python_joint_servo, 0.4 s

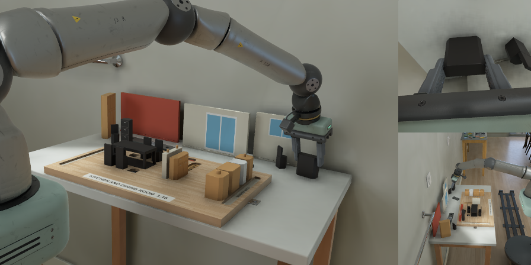R joints 5 73 -42 53 56 50 143, 755 -280 51, 33 -7 -94, 19 98 -1, 53. Torso joints 529. Base. Camera -236 -490 360, 85 46 -25, 49 -87 5
arm.servo_j([0.095, 1.279, -0.728, 0.930, 0.983, 0.868, 2.501])
arm.gripper.move(0.053)
torso.move(0.529)
base.move(0.000, 0.000, 0.000)

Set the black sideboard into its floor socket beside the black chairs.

arm.servo_j([-0.042, 1.142, -0.745, 1.091, 0.869, 0.937, 2.111])
arm.gripper.move(0.042)
